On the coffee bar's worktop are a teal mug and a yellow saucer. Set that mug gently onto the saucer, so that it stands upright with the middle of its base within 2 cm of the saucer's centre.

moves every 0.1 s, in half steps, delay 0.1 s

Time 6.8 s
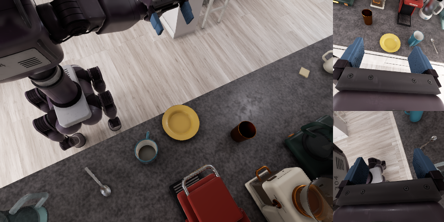C568 R395605282576557531535504406094e302630230 L512597357547542422414500449094e488649442

hold
L500508496
L502518488
L504538470502500502500
L504558450
L498572432504500502500
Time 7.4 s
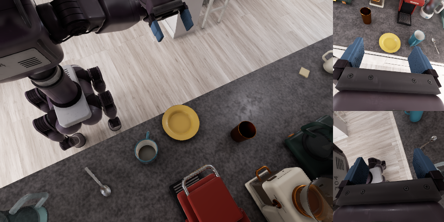C568 R395605282576557530535504406094e302630230 L513604351546543423414500449094e487652442

L494574422504500502500
L488570414504500502500
L482566408504500504500
L476562404506500504500
L474556402508500504500
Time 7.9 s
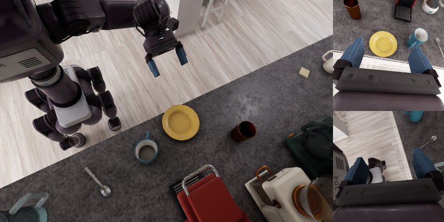C568 R395605282576557530535504406094e302630230 L510621331545547424414500449094e491651437

L470552402508500506500e556438440
L466548400508498506500
L468542410510498506500
L472534426510500506500
L474528438510500506500
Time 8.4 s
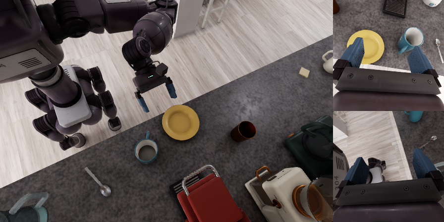C568 R395605282576557530535504406094e302630230 L502634307544555429415500447094e505635421

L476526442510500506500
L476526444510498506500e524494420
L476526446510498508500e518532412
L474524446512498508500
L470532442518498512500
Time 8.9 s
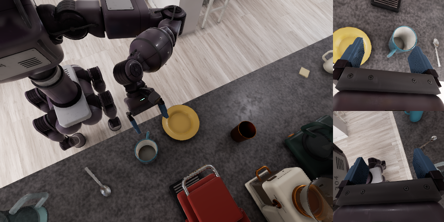C568 R395605282576557530535504406094e302630230 L496641292541564435416500446094e512630401

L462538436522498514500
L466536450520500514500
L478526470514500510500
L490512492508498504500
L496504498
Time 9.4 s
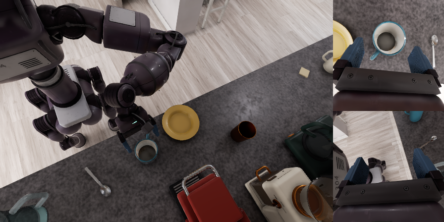C568 R395604282576557530535504406094e302630230 L489649280535577447416500445094e513640377

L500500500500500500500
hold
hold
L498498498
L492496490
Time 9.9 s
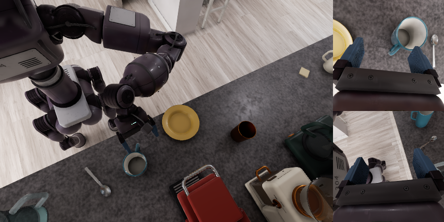C568 R395605282576557530535504406094e302630230 L489649280535577447416500445094e513640377

L486492480
L472492460
L462498442
L472526436
L492556444500502500500
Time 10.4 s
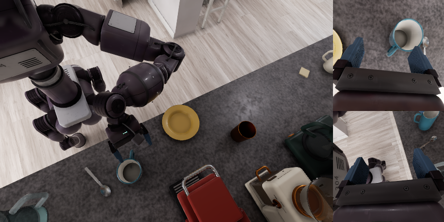C568 R395605282576557531535504406094e302630230 L482650269535577447417500445094e510644362

L508566460
L514556472
L516564478
L520570476508498498460
L520572478510496494460
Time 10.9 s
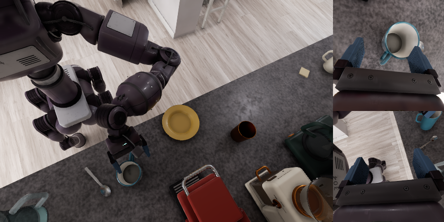C568 R394605283576557530535504406094e301630231 L482654264529576441415493448093e508648362

R508506488 L506510490502500500500
L508508490502498498510
R504496494500500500500
hold
L502504502504498492500
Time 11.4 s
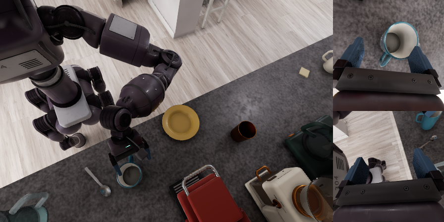C568 R395605282576557531535504406094e302631230 L482655263526576440415489449094e509649362

hold
L500498500504500496500
L498486500506500494500
L486478490508500490500
L472480480508502488500
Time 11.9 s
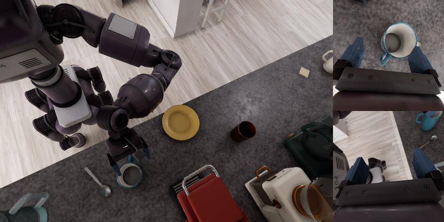C568 R395605282576557531535504406094e302631230 L482653262529576443415494448094e509648360

L474504472508502490500
L492534470506500492500
L508554472504500496500
L512554476502500498500
L512546480
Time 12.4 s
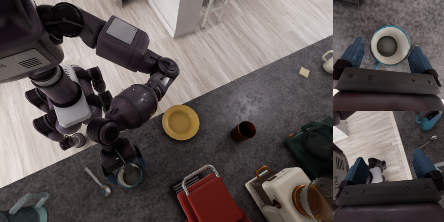C568 R395605282576557531535504406094e302630230 L479658255534577446414503449094e506648351

L510534486500500500460
L506522492500500500460
L502510496500500500460
L500504498500500500460
L500502500500500500490
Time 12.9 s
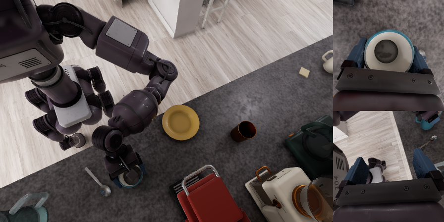C568 R395605282576557531535504406094e302630230 L481664252534577447414503449080e505651350

L500502500500500500490
L500502500500500500490
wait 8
L502488500
L502472502
L506444506
L510426514
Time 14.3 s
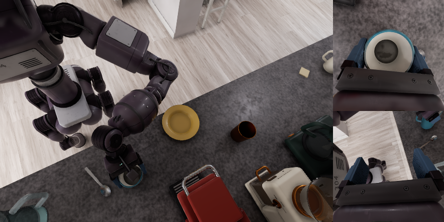C568 R395605282576557531535504406094e302631230 L481660253534577447414503449080e505649350

L514436518
L514462516
L508486510
hold
L500498500
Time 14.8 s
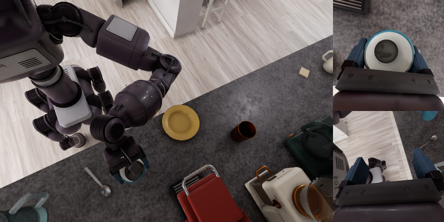C568 R395605282576557531535504406094e302631230 L484649256534577447414503449080e507644351

hold
hold
hold
L506498510
L518496522500498500500
L538496544500494500500
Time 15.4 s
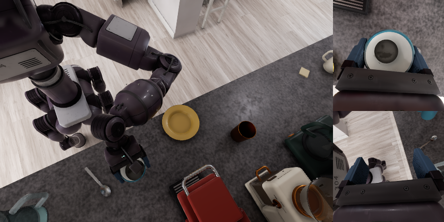C568 R395605282576557531535504406094e302631230 L485649257534577447414503449080e508644352

L552496560500490502500
L564496574498488502500
L570496580498488500500e518468604
L572498584500488500500
L572498584500486500500
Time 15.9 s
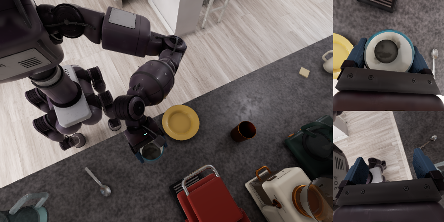C568 R395605282576557531535504406094e301630231 L502648276539577449420502440080e513637378

L572506584500486502500
L572508580500486502500
L570510582500486500500
L568514582500486500500e486426598
L562528572500488500500e484428584
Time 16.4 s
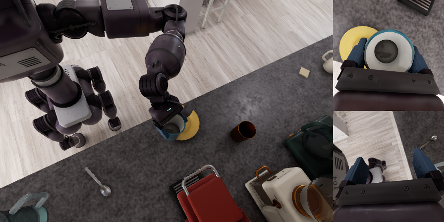C568 R395605282576557531535504406094e301630231 L520651298544577454428500431080e512624405

L550536558500490500500e484450562
L532542536e488484536
L518532520500498500500
L504526512
L502524504
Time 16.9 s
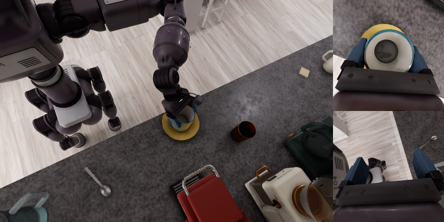C568 R395605282576557531535504406094e301630231 L528659307546577456431500428080e509618414

L502518498
L500510500
L498506502
L500508500
L500510500
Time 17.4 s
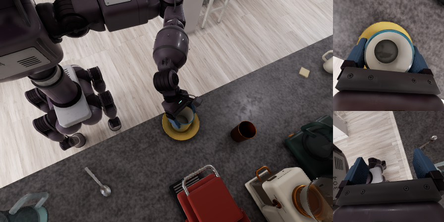C568 R395605282576557531535504406094e301630231 L528662307546577456431500428080e509621414

hold
hold
L500510500500500502514
hold
hold
hold
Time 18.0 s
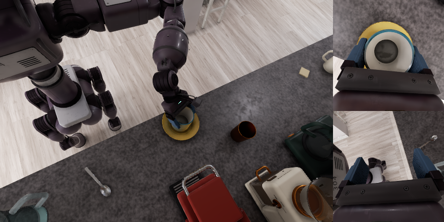C568 R395606282576557531535504406094e301631231 L528663307547577456430501428087e509621414

L502500500498500502500
L500498500
L500498500
L496492504
L492478508
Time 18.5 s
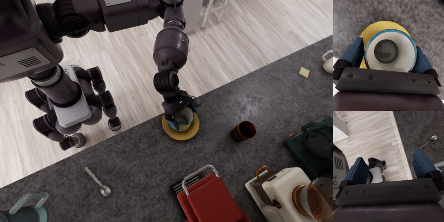C568 R395605282576557531535504406094e301631231 L528663307546577456431500428094e509621414

L484456516
L476436524
L472422528
L470414530
L474416528
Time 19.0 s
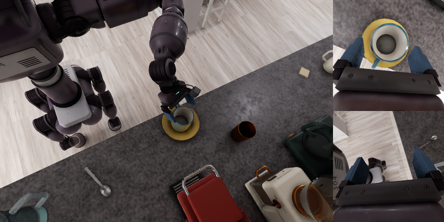C568 R395605282576557531535504406094e301630231 L523648312546577456430500428094e507612420

L480424524
L486444516
L492464508
L496484504
hold
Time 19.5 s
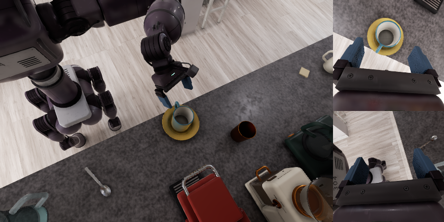C568 R395605282576557531535504406094e301630231 L518633317546577456430500428094e506614422

hold
hold
hold
hold
hold
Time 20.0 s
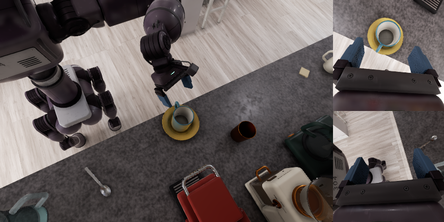C568 R395605282576557531535504406094e301630231 L518633317546577456430500428094e506614422

hold
hold
hold
hold
hold
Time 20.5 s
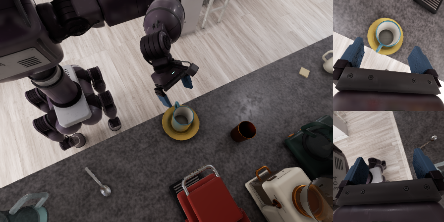C568 R395605282576557531535504406094e301630231 L518633317546577456430500428094e506614422

done
